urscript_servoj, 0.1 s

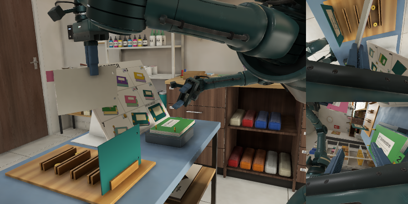R joints 58 29 -73 74 -29 64 -31, 465 19 128, -28 95 -10, 44 4 -90, 64. L joints 115 68 -96 94 -80 106 107, 436 400 268, 0 0 -100, 99 -16 0, 3. Torso joints 400. Base. Camera -121 743 322, 69 -69 -22, -71 -70 -3
servoj([1.0171, 0.5119, -1.2694, 1.2873, -0.5090, 1.1191, -0.5361]) # right
rq_move(108) # right
servoj([2.0031, 1.1941, -1.6766, 1.6378, -1.3893, 1.8575, 1.8703]) # left
rq_move(248) # left
set_torso([0.400])
set_base([0.000, 0.000, 0.0000])

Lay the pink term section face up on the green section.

servoj([0.9924, 0.4677, -1.2260, 1.3189, -0.5563, 1.0649, -0.6907]) # right
servoj([1.9944, 1.1811, -1.6257, 1.6776, -1.3699, 1.8893, 1.4795]) # left
rq_move(255) # left
